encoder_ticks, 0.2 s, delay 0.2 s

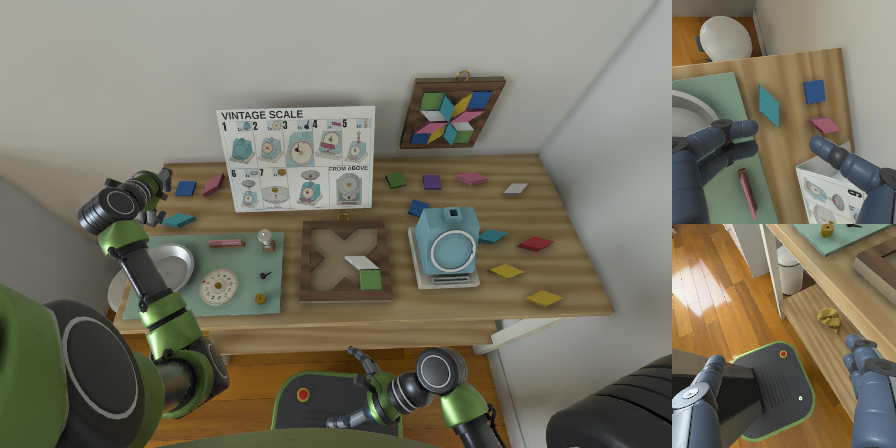R joints -25 -44 130 55 -96 29, 152 -10 851, 18 63 -75, 95 -30 -2, 126, tips 0 -75 146, 12 74 147, -12 74 147. L joints 37 5 111 34 -65 126, 543 493 940, 37 21 -90, 92 -21 33, 48, tips 0 33 130, 12 -32 131, -12 -32 131. Torso joints 630. Base. Camera 100 8 1621, 51 4 -86, 7 -100 0
1760,1553,3530,2675,954,2375,126,0,-75,146,12,74,147,-12,74,147,2472,2104,3315,2440,1313,3486,48,0,33,130,12,-32,131,-12,-32,131,630,0,0,2048

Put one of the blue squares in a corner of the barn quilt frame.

1771,1551,3530,2675,946,2367,126,0,-75,146,12,74,147,-12,74,147,2468,2102,3319,2436,1314,3490,49,0,33,129,12,-32,130,-12,-32,131,630,6,68,2099
